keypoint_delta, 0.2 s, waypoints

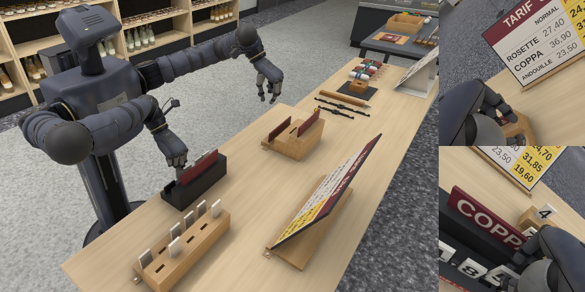R -138 647 741, -1 100 2, 77 2 -64, 0, tips 15 37 124, 16 55 126, 7 44 67, -10 41 59, -22 41 53. L 164 488 907, 0 100 0, -83 0 56, 8, tips 15 -31 125, 16 -63 126, 7 -44 74, -10 -40 66, -21 -39 59. Camera 758, 0 61 80, 100 0 0

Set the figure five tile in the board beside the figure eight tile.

R500518500497501503503501498t501506498i501494498m500500500r500500501l500500501 L500500500t500500500i499500500m500500500r500500500l500500500
